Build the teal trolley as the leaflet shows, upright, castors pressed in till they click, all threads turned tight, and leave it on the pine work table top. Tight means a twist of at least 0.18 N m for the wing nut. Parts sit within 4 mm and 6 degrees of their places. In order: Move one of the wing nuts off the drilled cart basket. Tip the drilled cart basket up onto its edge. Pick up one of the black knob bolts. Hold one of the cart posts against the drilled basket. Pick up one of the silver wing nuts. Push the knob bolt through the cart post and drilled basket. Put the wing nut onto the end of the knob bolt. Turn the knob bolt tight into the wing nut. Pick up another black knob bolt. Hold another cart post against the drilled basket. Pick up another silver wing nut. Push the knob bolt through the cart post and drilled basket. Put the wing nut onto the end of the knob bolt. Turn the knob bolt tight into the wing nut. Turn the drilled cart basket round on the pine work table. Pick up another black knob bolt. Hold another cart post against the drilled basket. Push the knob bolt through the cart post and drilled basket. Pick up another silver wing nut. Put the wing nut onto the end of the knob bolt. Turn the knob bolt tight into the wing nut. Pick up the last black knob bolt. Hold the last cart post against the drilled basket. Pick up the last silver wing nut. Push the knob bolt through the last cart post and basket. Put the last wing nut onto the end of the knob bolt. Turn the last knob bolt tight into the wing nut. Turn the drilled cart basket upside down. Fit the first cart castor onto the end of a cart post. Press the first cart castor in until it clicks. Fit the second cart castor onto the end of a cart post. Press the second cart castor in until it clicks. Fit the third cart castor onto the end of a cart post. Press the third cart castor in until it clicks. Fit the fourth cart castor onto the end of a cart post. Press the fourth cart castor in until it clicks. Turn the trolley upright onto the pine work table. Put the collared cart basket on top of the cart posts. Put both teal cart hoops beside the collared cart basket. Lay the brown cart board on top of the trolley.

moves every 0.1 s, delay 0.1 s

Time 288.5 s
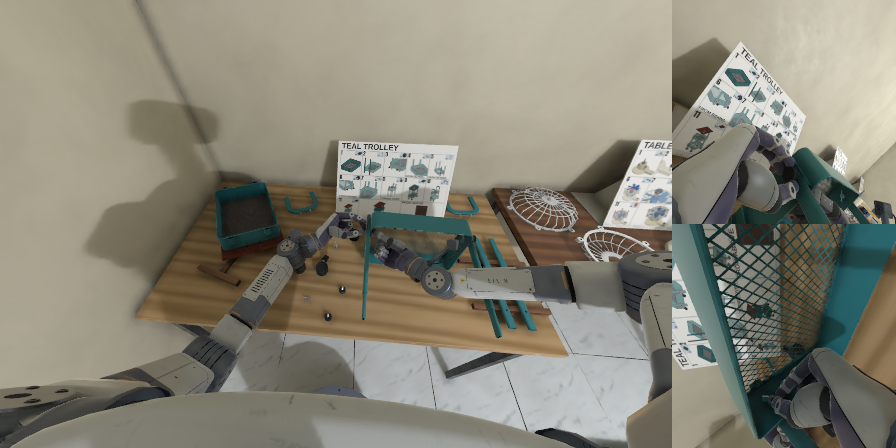C550 R529633350424474559510586550000t516540624i517555626m506544568r490542560l478540555e619575279 L518631354599500487487525404015t515469624i523438625m506440625r490457556l478458551e434632263 E505549

L500500500514499498500
hold
hold
hold
hold
hold
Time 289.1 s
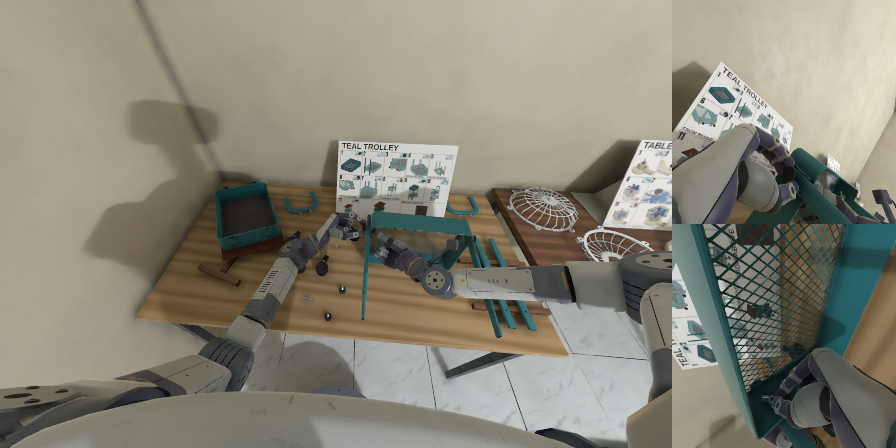C550 R530633350424474559510586550000t516540624i517554626m506544568r490542560l478540555e619575279 L518631354599500488489542410015t515469624i523438625m506441625r489457556l478458551e443633263 E505549

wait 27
Lt500493498i500506498m500502499
hold
hold
hold
hold
